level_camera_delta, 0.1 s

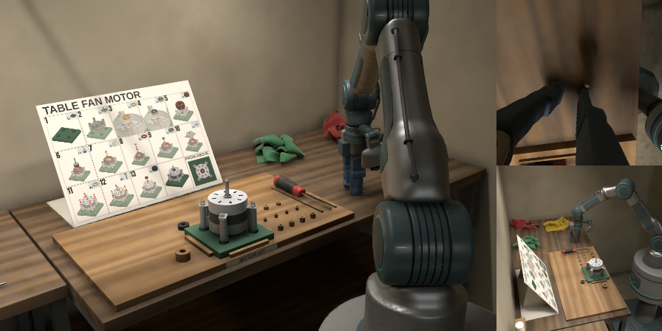R 261 563 1318, 0 100 0, 18 0 -98, 26. Base. Camera 579, -1 35 94, 100 2 0

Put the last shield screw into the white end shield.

R512501503500510500500 B500500500
